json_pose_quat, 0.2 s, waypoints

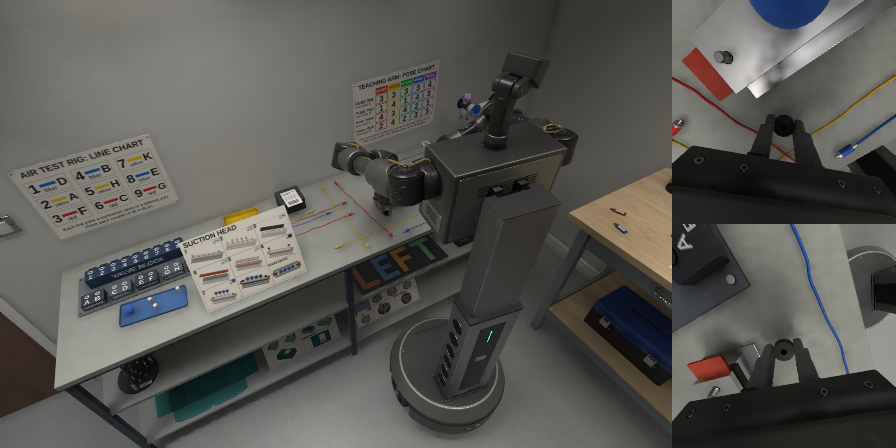R 480 -134 38, 0 0 -100, -100 9 0, 26. L 484 140 37, -1 0 -100, -74 -67 0, 26. Base. Camera -737 676 1248, 70 -17 -69, -29 -95 -7
{"right": {"position": [0.480, -0.134, 0.038], "rotation": [0.001, 0.673, -0.739, 0.000], "gripper": 0.026}, "left": {"position": [0.484, 0.140, 0.037], "rotation": [0.000, -0.915, 0.403, 0.003], "gripper": 0.026}, "base": [0.000, 0.000, 0.000]}

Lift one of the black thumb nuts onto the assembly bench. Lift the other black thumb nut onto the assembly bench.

{"right": {"position": [0.479, -0.134, 0.020], "rotation": [-0.001, 0.675, -0.738, 0.001], "gripper": 0.022}, "left": {"position": [0.483, 0.139, 0.020], "rotation": [0.001, -0.915, 0.403, 0.000], "gripper": 0.022}}
